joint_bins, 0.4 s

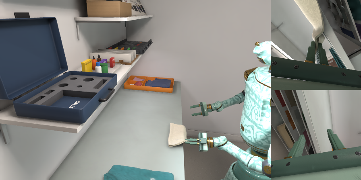R joints -17 43 -17 121 -32 -37 -1, 441 -310 837, 95 1 -31, 31 -1 95, 60. L joints 11 20 -51 101 -55 -61 -32, 497 113 834, 100 1 -9, -7 75 -66, 6. Torso joints 316. Base. Camera 614 1161 1606, 19 -90 -38, -98 -21 0

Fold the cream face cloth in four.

128 128 128 128 128 128 128 140 137 129 115 128 134 114 89 17 128 128 128 128
